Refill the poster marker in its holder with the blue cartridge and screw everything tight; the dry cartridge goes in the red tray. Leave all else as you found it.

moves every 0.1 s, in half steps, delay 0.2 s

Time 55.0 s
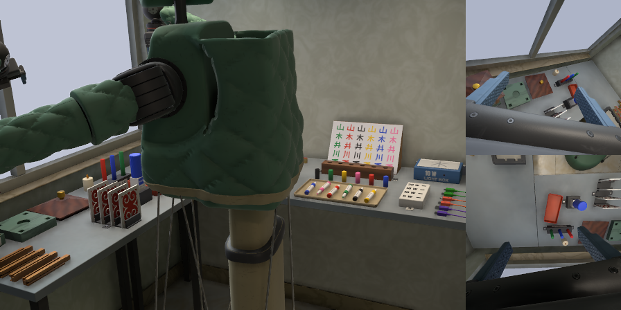C516 R425558800499600500468500405110e543558796 L317556664476552582589478540110e317579508

B497487429
B496486425
B496484419
B496484416
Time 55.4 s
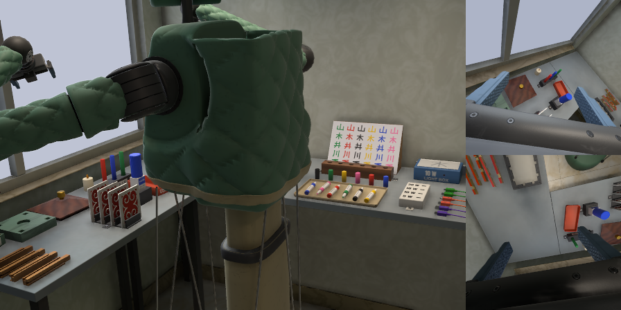C516 R465558811499600500450500413110e582558783 L333556698492552585595478522110e303579547

B496484415
B495484415
B496484417
B496484417
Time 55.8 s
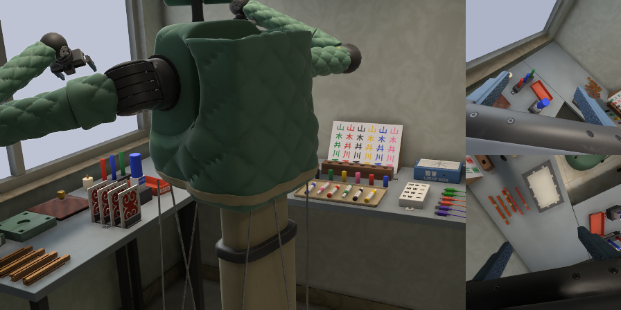C516 R518558813499600500430499428110e625558757 L363556736513552584598478498110e296579597

B496485420
B496485422
B496486426
B497487432
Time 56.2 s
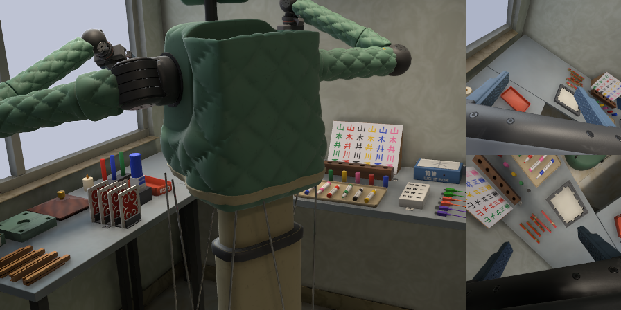C516 R563558804499600500417499445110e651558732 L394556761531552580595478478110e299580633

B497488437
B498489444
B498491451
B498493460
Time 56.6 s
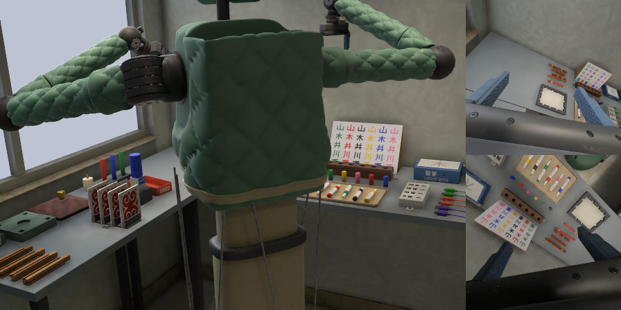C516 R607558785499600500407499464110e679558692 L433556781547552571588478457110e314580680

B498494468
B499496478
B500497486
hold
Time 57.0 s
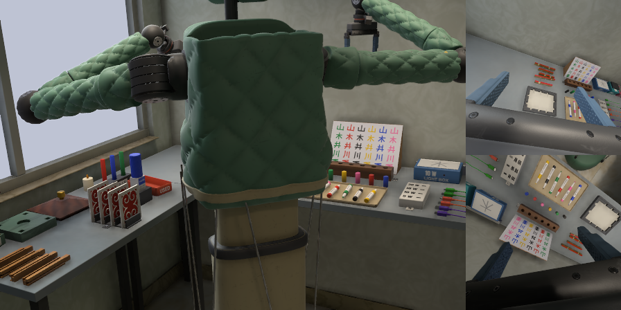C516 R627558772499600501403499475110e687558675 L454556787555552565582478448110e322580698

hold
hold
hold
hold
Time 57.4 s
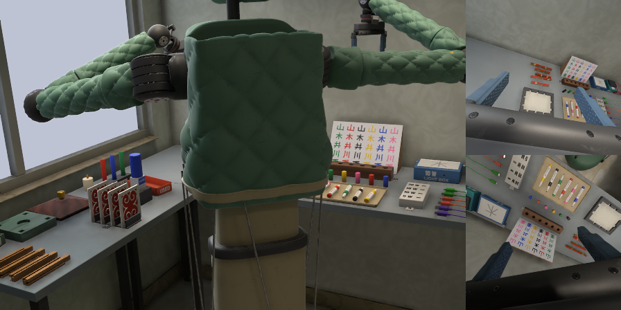C516 R630558771499600500403500477110e688558673 L457556788556552564582478446110e324580700

hold
hold
hold
hold
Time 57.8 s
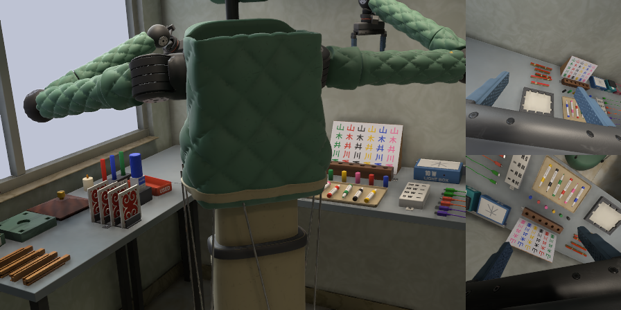C516 R630558770499600501403500477110e688558672 L457556788556552565582478446110e324580700

hold
hold
hold
R498498496
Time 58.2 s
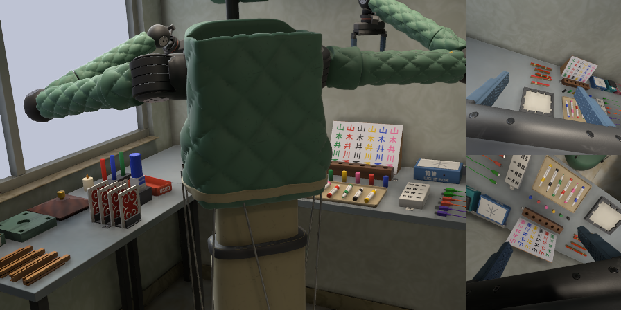C516 R630558771499600500403500476110e688558673 L457556788556552565582478446110e324580700

R498500496
R499502498500498500500
R499504498501496502500
R499506498501496502500
